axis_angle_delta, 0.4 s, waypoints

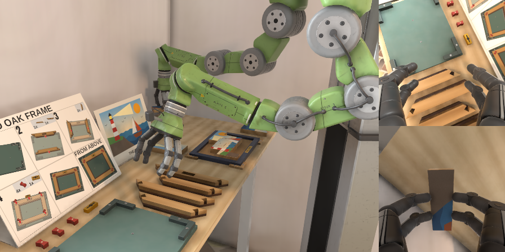R 492 -584 75, 1 0 -100, -40 92 0, 33, tips 18 -25 131, 18 24 130, -18 24 130, -18 -25 130. L 502 132 132, 36 31 -88, 64 -77 0, 91, tips 18 54 147, 18 -53 147, -18 -54 147, -18 54 147. Base. Camera 445 1023 570, -4 -94 -34, -100 4 2

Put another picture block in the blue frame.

right position: -7.2 2.0 0.0; rotation: 0.01 0.01 -1.00 30.2; gripper: 1.8; thumb: 0.0 1.8 -1.1; index: 0.0 -2.9 -1.7; middle: 0.0 -2.9 -1.8; ring: 0.0 2.9 -1.8
left position: 0.0 0.0 0.0; rotation: -0.50 -0.19 0.84 0.2; gripper: 9.1; thumb: 0.0 -0.1 0.0; index: 0.0 0.0 0.0; middle: 0.0 0.0 0.0; ring: 0.0 0.0 0.0
base: 0.0 0.0 0.0
